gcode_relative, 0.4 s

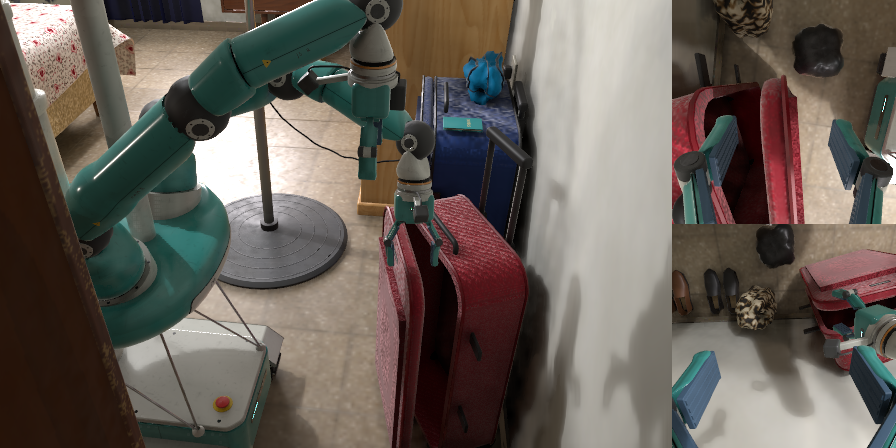R 551 -162 960, 0 0 -100, 0 100 0, 96. L 627 -39 675, 5 -32 -95, -99 -11 -1, 71. Camera 615 -963 1420, -12 80 -58, 99 14 -1

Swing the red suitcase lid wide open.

T2 G91 G1 X12.8 Y-20.9 Z-13.4 A-1.2 B0.5 C5.0 S71.0
